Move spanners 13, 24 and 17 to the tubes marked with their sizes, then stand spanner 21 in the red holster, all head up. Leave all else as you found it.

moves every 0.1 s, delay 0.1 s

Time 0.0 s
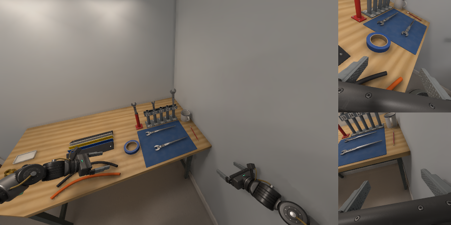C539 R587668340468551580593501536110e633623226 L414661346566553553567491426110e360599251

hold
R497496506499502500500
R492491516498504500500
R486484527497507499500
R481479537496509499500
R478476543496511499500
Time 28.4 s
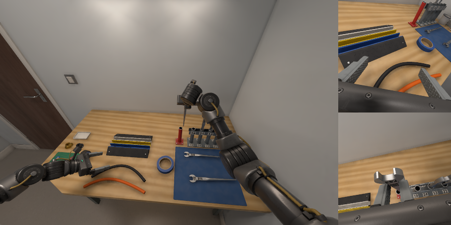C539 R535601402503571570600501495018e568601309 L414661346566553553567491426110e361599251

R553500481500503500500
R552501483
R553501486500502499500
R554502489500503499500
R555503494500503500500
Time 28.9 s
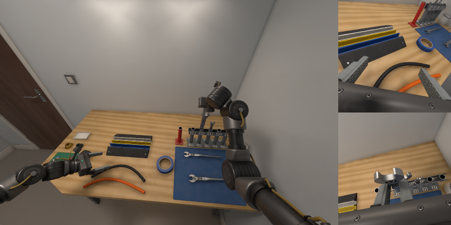C539 R560601395505571570600501492018e570610303 L414661346566553553567491426110e360599251

R556503498500502500500
R555503503500502500500
R555504507500503500500
R553504511
R550503513500502500500e534492501
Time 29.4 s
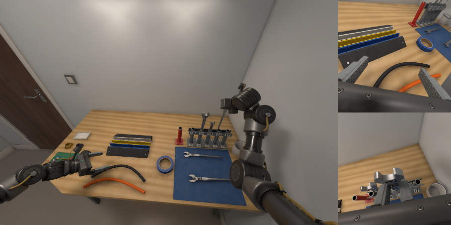C539 R592604396509572569599501487018e583609302 L414661346566553553567491426110e360599251

R541502511500502500500
R528501508
R514500504
hold
hold
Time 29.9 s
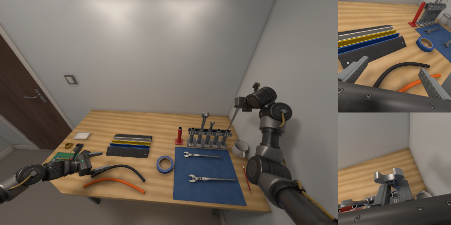C539 R608605400510572569599501485018e592606303 L414661346566553553567491426110e360599251

hold
hold
hold
R500504499
R499509499500501499500
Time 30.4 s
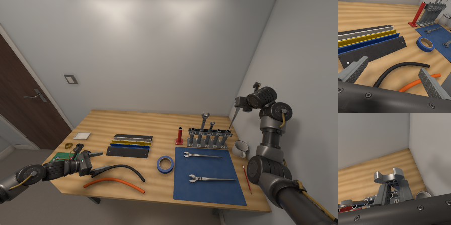C539 R608605400510572569599501485018e592606302 L414661346566553553567491426110e360599251

R499512499
R500514499
R500518499
R500523499
R501533499
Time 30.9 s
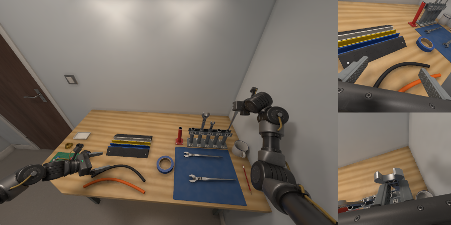C539 R607613400511572569599500484018e596611298 L414661346566553553567491426110e360599251

R500542499e513516481
R500548499e512516480
R500548499e510513482
R500543499e508510485
R500536499e505508489
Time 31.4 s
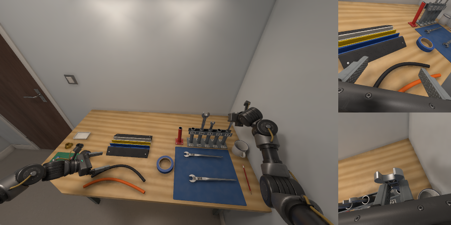C539 R607637400511572569599500484018e602617289 L414661346566553553567491426110e360599251

R500526499
R500515499
R500506499
hold
hold
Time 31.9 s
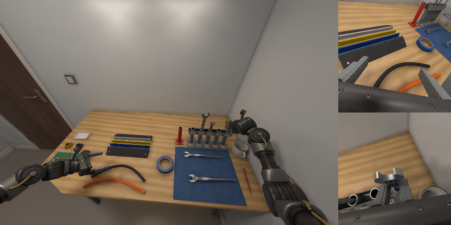C539 R608647400511572569599500484018e603619287 L414661346566553553567491426110e360599251

hold
R500501500500500500524
hold
hold
hold
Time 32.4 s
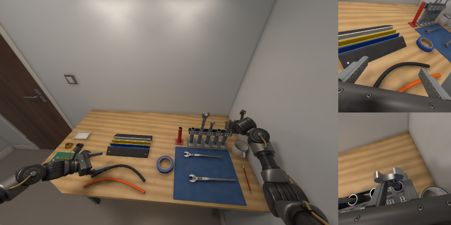C539 R607647400511571569599500484038e603619287 L414661346566553553567491426110e360599251

R500500498
R499498491
R498496483
R495494473
R494493464500500500520e493521474
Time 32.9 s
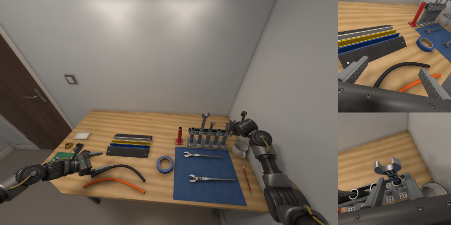C539 R606646393511571569599500484042e604623281 L414661346566553553567491426110e360599251

R493492459
R493492459500500500538
R494493465
R495495472
R498498485
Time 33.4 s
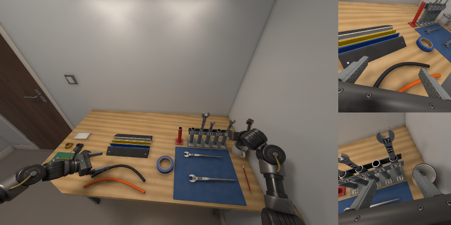C539 R603642374511571570599500484080e597633269 L414661346566553553567491426110e360599251

hold
hold
hold
hold
hold
L512500499495497498500
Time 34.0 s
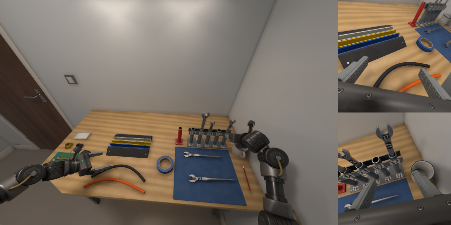C539 R603642373511571569599500484080e595634268 L414661346566553553567491426110e360599251

L526501498489494495500
L540501496483490493500
L550501495478488491500
L555501495476487490500
L555502495476486490500
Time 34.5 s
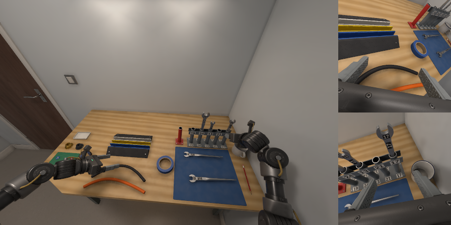C539 R603642373511571569599500484080e595634268 L432662344565559548574464443110e367608255

L556502494476486490500
L556502494475486490500e530529522
L556503494475487490500
L556504494476487490500
L555504494476486490500
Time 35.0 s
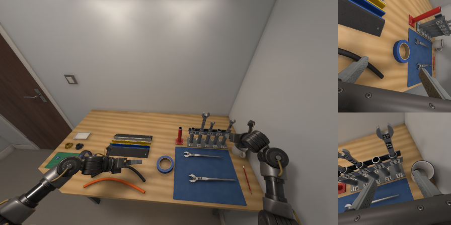C539 R603642373511571569599500484080e595634268 L463663341566566536574434487110e383622267

L556505494475486490494
L555506494476486491500
L555506494476485493484
L555507494476484496500e550517520
L555508495476484498488e553514520
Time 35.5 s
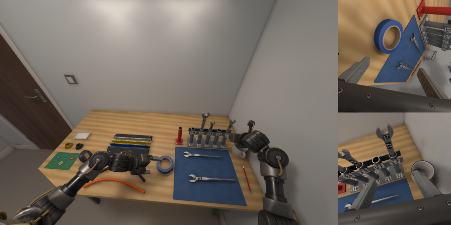C539 R603642373511571569599500484080e595634268 L492666338568569524559428538094e407633279

L554509495476484498500e553510519
L554509494476483498490e553508516
L553510494477483499500e553505513
L553510494477484499491e553502511
L554510494476484498500e554500508
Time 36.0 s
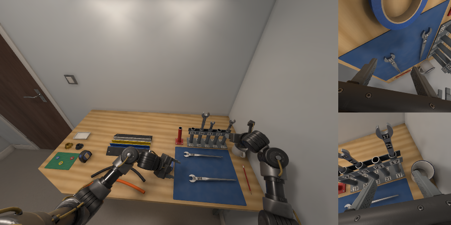C539 R603642373511571569599500484080e595634268 L522672336565575513538453580067e435636287

L554511493476483498490
L554511494477483498500
L551510495478485499495
L541509495482488499500
L528506497488491499500
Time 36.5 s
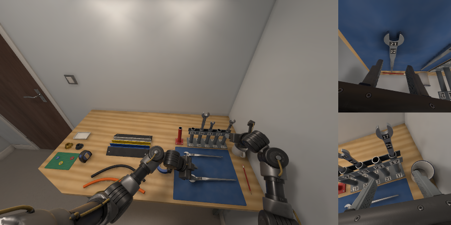C539 R603642373511571569599500484080e595634268 L550678333566575499510492599050e461633290

L514503498494494499500
hold
L499500500500500500500
hold
R500500500
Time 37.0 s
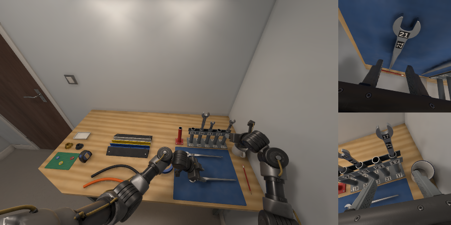C539 R603642373511571569599500484080e596634269 L556679332567574498503500600050e465632290

L501501500500500500497
L503507501
L506513501501501500495
L508518501
L507520501
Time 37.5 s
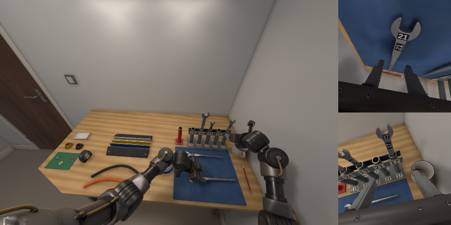C539 R603642373511571569599500484080e595634268 L557682333567574497504500600044e465632291

L504517501
L502514500
L500509500
L500505500
L500503500
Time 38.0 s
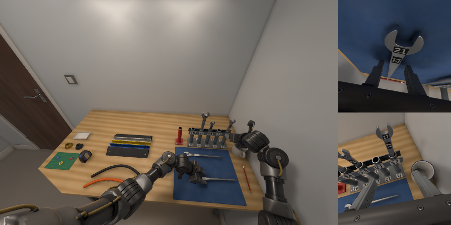C539 R603642373511571569599500484080e595634268 L559690333567574497504500600044e468631291

hold
hold
L500499499500500500460
L499500499500500500460
L499500500500500500460
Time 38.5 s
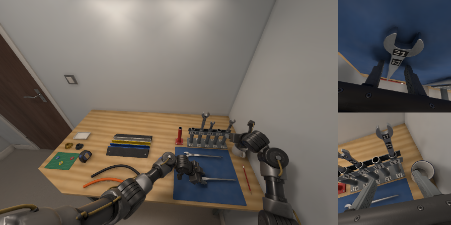C539 R603642373511571569599500484080e595634268 L559691333567574497504499600033e467631291

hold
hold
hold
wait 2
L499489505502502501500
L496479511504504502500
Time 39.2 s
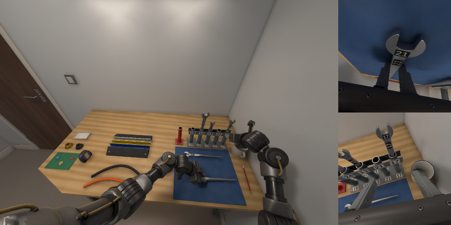C539 R603642373511571569599500484080e595634268 L559691333567574497505500600019e467631291

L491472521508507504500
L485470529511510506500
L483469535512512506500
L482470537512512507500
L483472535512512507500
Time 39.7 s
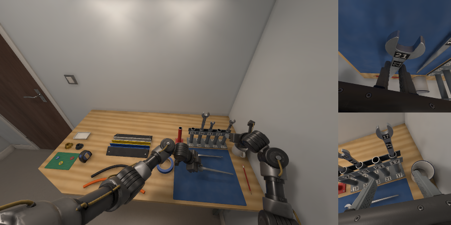C539 R603642373511571569599500484080e595634268 L553677345560580500520485597019e466624302

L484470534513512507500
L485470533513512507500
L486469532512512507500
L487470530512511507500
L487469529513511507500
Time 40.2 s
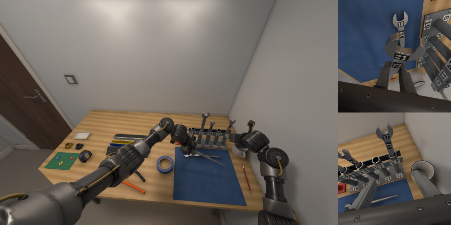C539 R603642373511571569599500484080e595634268 L544661365548588508546467583020e465606320

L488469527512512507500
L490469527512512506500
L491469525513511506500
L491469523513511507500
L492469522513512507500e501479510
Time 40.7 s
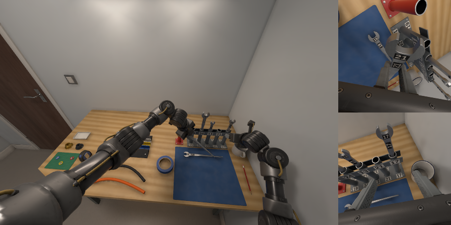C539 R603642373511571569599500484080e595634268 L538645379539590520567458561020e464592329

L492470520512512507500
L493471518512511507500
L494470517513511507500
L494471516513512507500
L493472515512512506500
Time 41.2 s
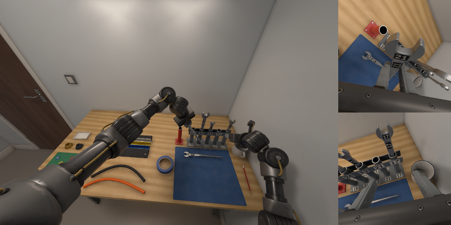C539 R603642373511571569599500484080e595634268 L535631389532589532582457537020e464583332

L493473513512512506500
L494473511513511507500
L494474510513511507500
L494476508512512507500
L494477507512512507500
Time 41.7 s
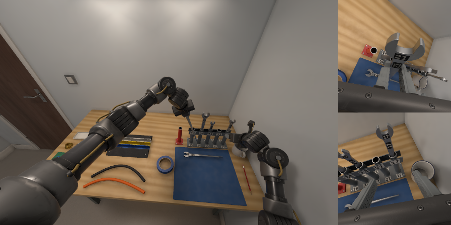C539 R603642373511571569599500484080e595634268 L531616396529584546593465505020e459574336

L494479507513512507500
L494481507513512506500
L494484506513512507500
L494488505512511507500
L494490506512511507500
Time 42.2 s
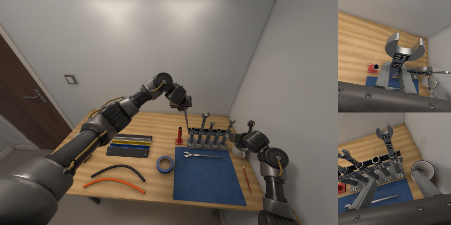C539 R603642373511571569599500484080e595634268 L528606400530575559595480477020e452572338

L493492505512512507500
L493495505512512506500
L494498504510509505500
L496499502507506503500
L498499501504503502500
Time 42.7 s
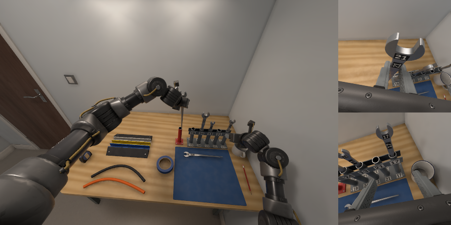C539 R603642373511571569599500484080e596634268 L525604403534566567590498457020e443573338

hold
hold
L500498499
L499499499
L500503500
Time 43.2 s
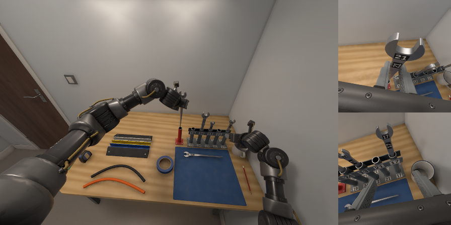C539 R603642373511571569599500484080e595634268 L525604403534565568589500455020e442573338

L500508501501501500500
L501512500
L500514500
L500519499
L499526499
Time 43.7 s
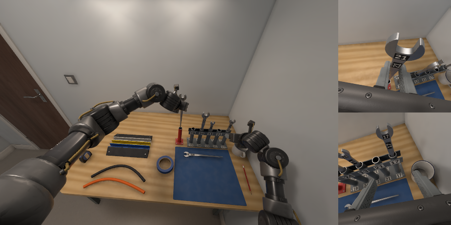C539 R603642373511571569599500484080e595634268 L525610404534565568589500455020e441577337

L499535499
L500540499
L500545499
L500545499
L500539499
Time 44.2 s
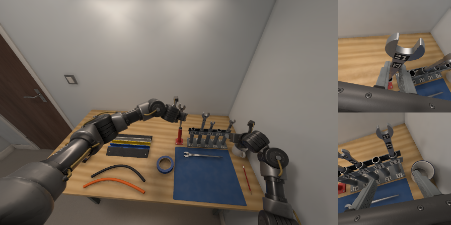C539 R603642373511571569599500484080e595634268 L525631404534565568589500455020e440587333

L499532498
L499522498
L500514499
L500506499
hold
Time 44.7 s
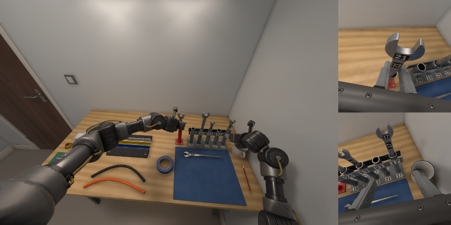C539 R603642373511571569599500484080e595634268 L525645404534565568589500454020e441592331

L500499499
hold
L500499499500500500524
hold
hold
hold
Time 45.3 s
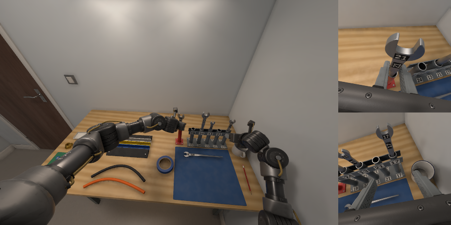C539 R603642373511571569599500484080e595634268 L525645404535565568589500454036e441592331

hold
L500501500
L499501499
L496499493
L492496485
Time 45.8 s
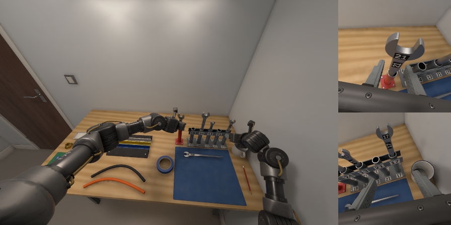C539 R603642373511571569599500484080e595634268 L524645403534565568589500455044e439592331

L487494475e476509494
L483493467500500500520e471510492
L480492463
L481491464500500500533
L484493468
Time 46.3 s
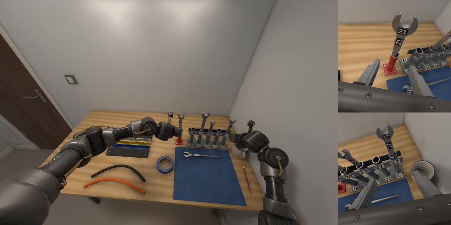C539 R603642373511571569599500484080e596634268 L516641386535565568589500454076e425597327

L487495475
L493497487
L498499496
hold
hold
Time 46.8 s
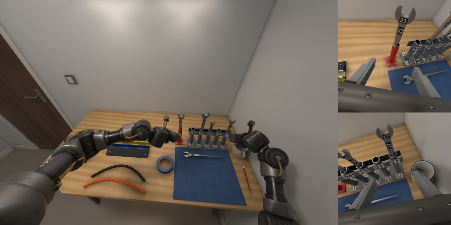C539 R603642373511571569599500484080e595634268 L512640379535565568589500454080e421598326

hold
hold
hold
hold
hold
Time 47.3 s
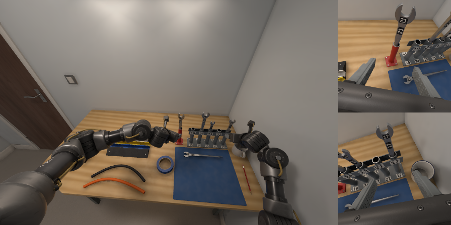C539 R603642373511571569599500484080e596634268 L512640379535565568589500454080e421598326

hold
L500500500
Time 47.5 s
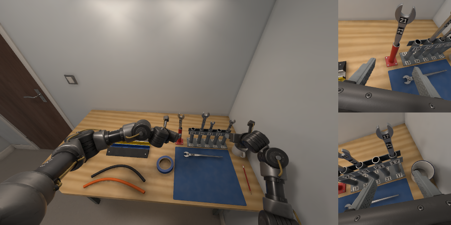C539 R603642373511571569599500484080e595634268 L512640379535565568589500454080e421598326

done
